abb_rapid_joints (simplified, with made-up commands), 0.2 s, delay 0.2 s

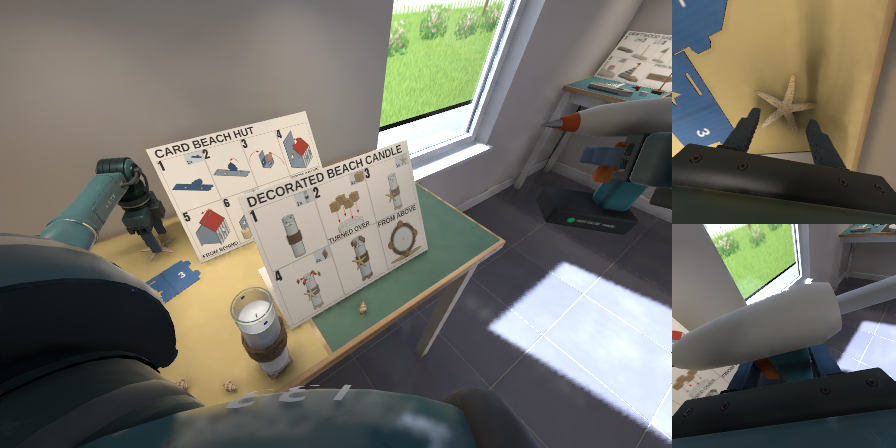R joints 62 43 -40 125 38 -82 -136, 538 -154 393, 87 24 -43, 26 -96 0, 55. L joints 20 58 6 48 -132 90 95, 345 692 35, -3 1 -100, 74 67 -1, 62. Torso joints 473. Base. Camera 104 36 566, 65 32 -69, 44 -90 0
T_ROB_R: MoveAbsJ [61.6,42.9,-40.2,125.1,38.4,-81.6,-136.1], v10, fine, tool0;
T_ROB_R: g_MoveTo 55.1;
T_ROB_L: MoveAbsJ [19.5,58.2,6.2,48.0,-132.1,89.5,94.7], v10, fine, tool0;
T_ROB_L: g_MoveTo 61.6;
Set_torso [472.9];
Set_base [0.0,0.0,0.0];

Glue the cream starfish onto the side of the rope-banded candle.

T_ROB_R: MoveAbsJ [61.7,42.9,-40.2,125.1,38.5,-81.7,-136.1], v10, fine, tool0;
T_ROB_R: g_MoveTo 52.6;
T_ROB_L: MoveAbsJ [19.8,57.8,5.7,46.9,-132.3,88.5,93.7], v30, fine, tool0;
T_ROB_L: g_MoveTo 53.6;
Set_base [-0.1,-0.2,0.0];
